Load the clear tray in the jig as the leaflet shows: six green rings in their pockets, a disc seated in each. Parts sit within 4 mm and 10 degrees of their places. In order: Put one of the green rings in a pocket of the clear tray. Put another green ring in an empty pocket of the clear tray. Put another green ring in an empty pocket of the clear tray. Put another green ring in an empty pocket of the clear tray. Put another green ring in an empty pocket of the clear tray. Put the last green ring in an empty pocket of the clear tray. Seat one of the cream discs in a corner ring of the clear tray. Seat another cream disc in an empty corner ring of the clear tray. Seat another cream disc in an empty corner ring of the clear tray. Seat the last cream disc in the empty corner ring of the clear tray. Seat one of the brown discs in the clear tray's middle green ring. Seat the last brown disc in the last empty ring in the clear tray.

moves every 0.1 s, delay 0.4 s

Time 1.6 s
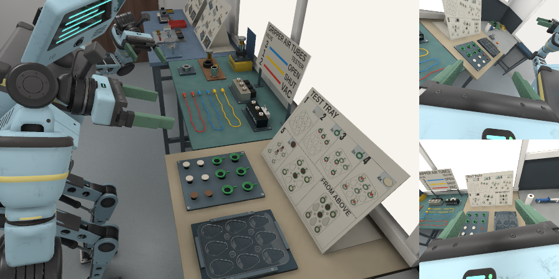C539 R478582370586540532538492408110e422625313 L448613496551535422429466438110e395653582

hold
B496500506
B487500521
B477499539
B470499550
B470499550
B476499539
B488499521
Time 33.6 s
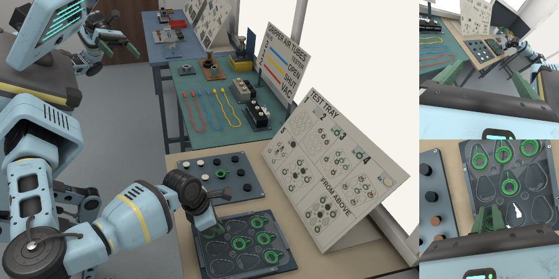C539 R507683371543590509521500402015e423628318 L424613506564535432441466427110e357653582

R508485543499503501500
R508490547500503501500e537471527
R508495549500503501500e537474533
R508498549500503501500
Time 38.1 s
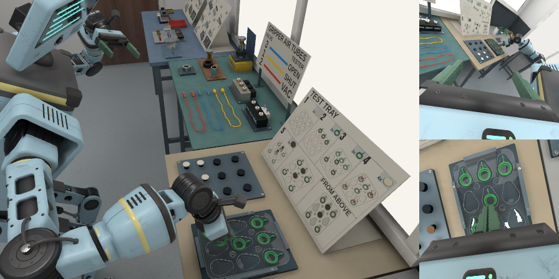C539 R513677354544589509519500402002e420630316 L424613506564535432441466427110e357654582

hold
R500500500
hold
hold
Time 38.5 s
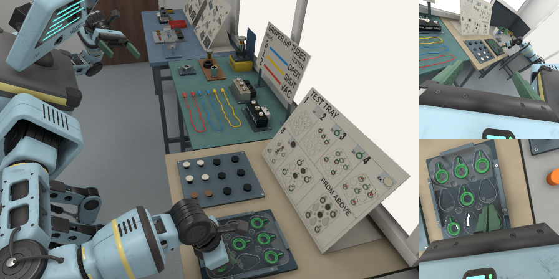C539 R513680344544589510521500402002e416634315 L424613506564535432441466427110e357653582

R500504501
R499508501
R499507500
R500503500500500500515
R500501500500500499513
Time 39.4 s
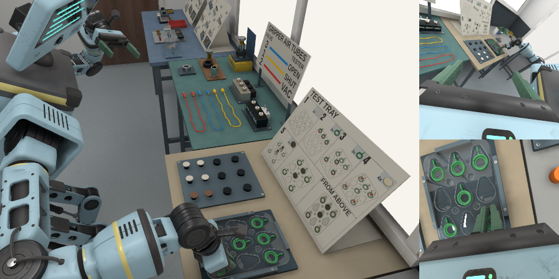C539 R513683345544589509521500402015e416634315 L424613506564535432441466427110e357653582

R497492507500498500500
R494488516500493500500
R491486525499487501528
R489488531499483501500
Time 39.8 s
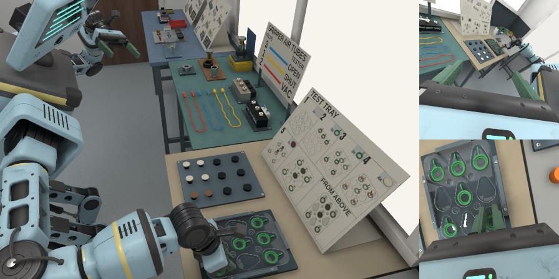C539 R513683345544589509521500402015e415634315 L424613506564535432441466427110e357653582

R487491534499481501500
R486493535500481501500
R487495535500481500500
R487496535499480500500
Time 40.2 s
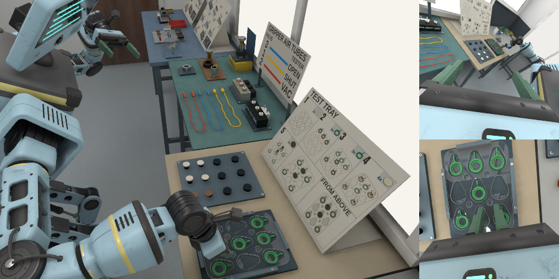C539 R509677355541590516538499407036e416634315 L424613506564535432441466427110e357653582

R487497535499480501500
R486498535500481501500
R486499535500481501500
R486500535499481501500
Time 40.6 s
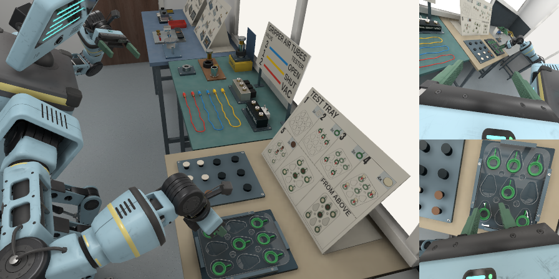C539 R503674370535590526563498423043e419632316 L424613506564535432441466427110e357653582

R486501535499481501500
R486501535500481501500
R486502535500481500500
R486503534499481500500
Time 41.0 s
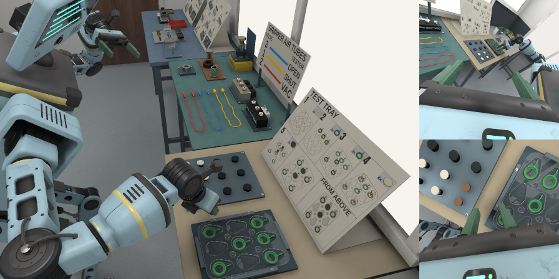C539 R498674384526591533581499441043e423628317 L424613506564535432441466427110e357653582

R486504534499481501500
R486504534500481501500e522485516
R486505534500481501500
R487508532500481501500
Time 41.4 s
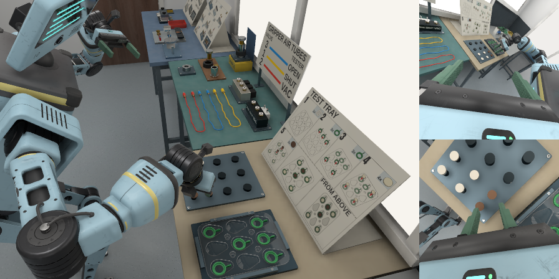C539 R491675401513591538595498470043e433619323 L424613506564535432441466427110e357653582

R489508529500482500500
R491508521500485500500
R494506513500489500500
R498503506500494500500
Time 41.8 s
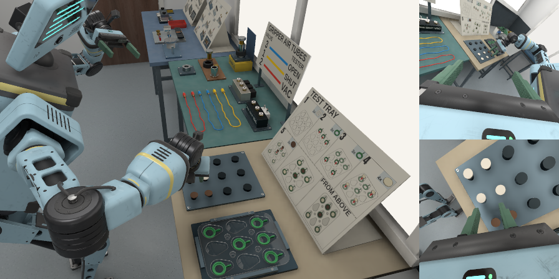C539 R485677416501592540600500499043e443612331 L424613506564535432441466427110e357653582

hold
R500500499
hold
R500500500500501500500
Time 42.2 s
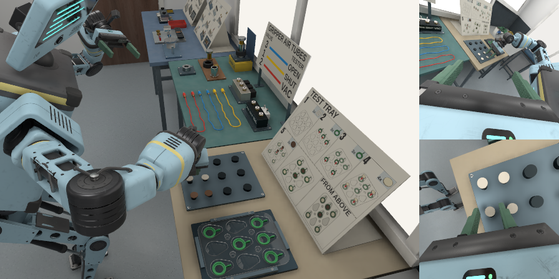C539 R483680422494592539599500516043e448609337 L424613506564535432441466427110e357653582

R500500500500504500500
R501500500500508500500
R501499500500512500500
R501499500500516500500
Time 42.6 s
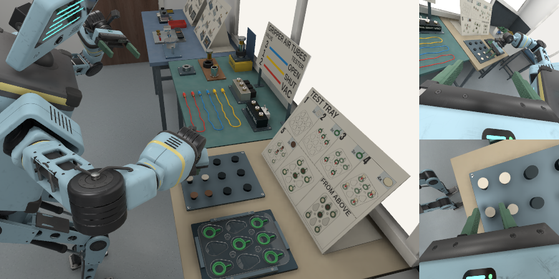C539 R483680422494592539599500516043e448609337 L424613506564535432441466427110e357653581

R501500500500518500500
R501500500500518500500
R501499500500518500500e497504496
R502499500500518500500
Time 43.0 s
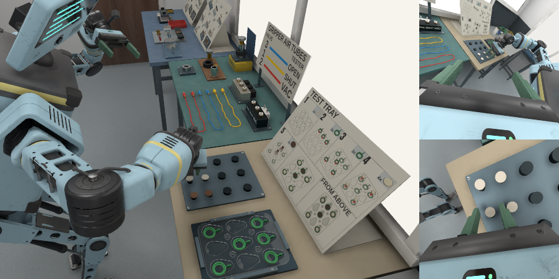C539 R483680422499592539600500502043e447609336 L424613506564535432441466427110e357653581

R502500499500518500500
R502499499500517500500
R501499499500517500500
R501500499500518500500
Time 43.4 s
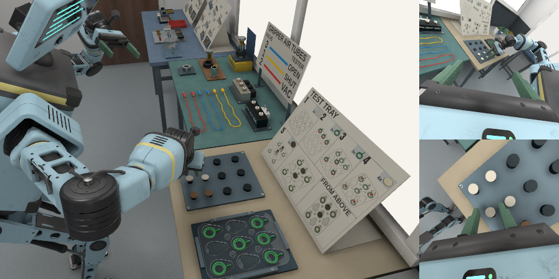C539 R484679422510592538597500475043e446610334 L424613506564535432441466427110e357653581

R501500499500518500500
R500500499500518500500
R500500499500518500500
R501500500500518500500
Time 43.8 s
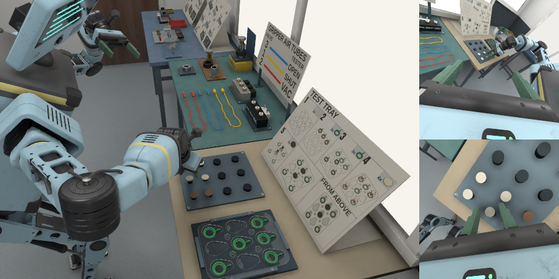C539 R484679422521592533585500447043e446609334 L424613506564535432441466427110e357653582

R501500499500518500500
R501500499500518500500
R500501499500517500500
R500501499500517500500
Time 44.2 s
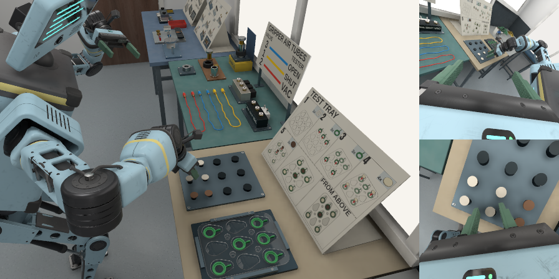C539 R484679422528592527570500429043e447608335 L424613506564535432441466427110e357653582

R501501499500518500500
R501500499500517500500
R500500499500514500500
R500500499500510500500
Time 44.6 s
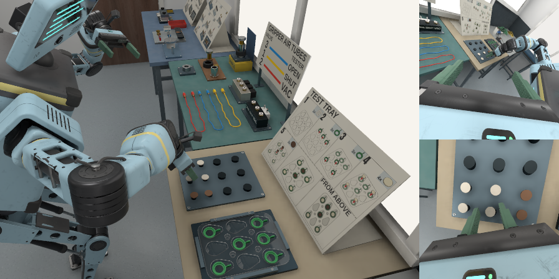C539 R485679421535592519549500413043e449606339 L424613506564535432441466427110e357653582

R500500499500505500500
hold
hold
R500507501
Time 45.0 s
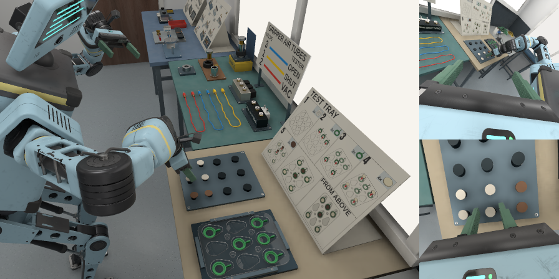C539 R485679421538592511527500404043e452604343 L424613506564535432441466427110e357653582

R500512501
R500510500e502505500
Re501504501
R500501500
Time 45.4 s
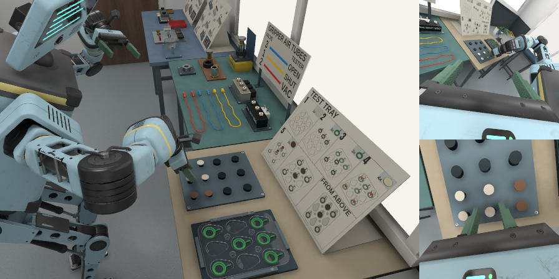C539 R485680421538592510524500403043e453604344 L424613506564535432441466427110e357653582

hold
hold
R500500500500500500477
hold
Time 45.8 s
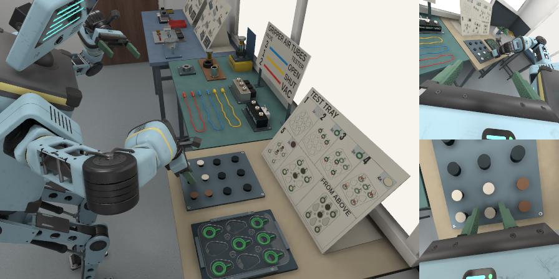C539 R485683421538592510524500403043e453605344 L424613506564535432441466427110e357653581

hold
hold
hold
hold
R499499502501500501494
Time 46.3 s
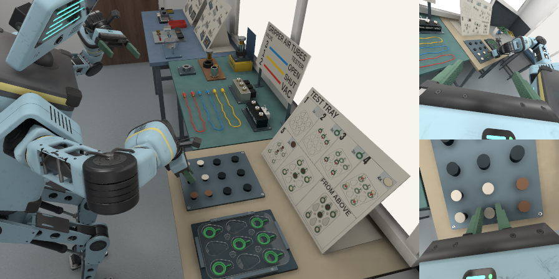C539 R485683420538592509524499403024e453605344 L424613506564535432441466427110e357653581

R500494499
R502488492
R506485477500502500500
R510484464500505500500
